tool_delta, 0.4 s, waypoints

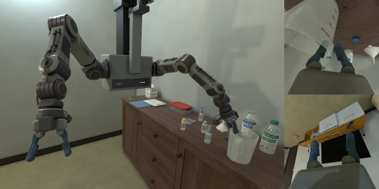R -239 258 329, 12 89 -43, 96 0 28, 72. L 510 359 695, 47 88 -12, -2 14 99, 15. Base. Camera 1288, 1 25 97, 100 -4 0

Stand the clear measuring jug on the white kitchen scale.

R500500500 L499500504500500500485
